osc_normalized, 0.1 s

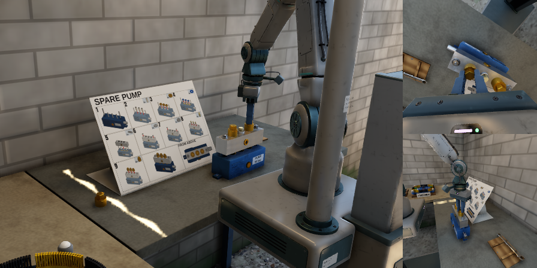R 425 -131 171, 0 0 -100, -65 76 0, 19. Base. Camera -538 844 587, 74 -59 -33, -61 -79 4

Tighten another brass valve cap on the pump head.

[0.000, 0.000, 0.000, -0.005, -0.005, -0.357, 0.84, 0.000, 0.000, 0.000]
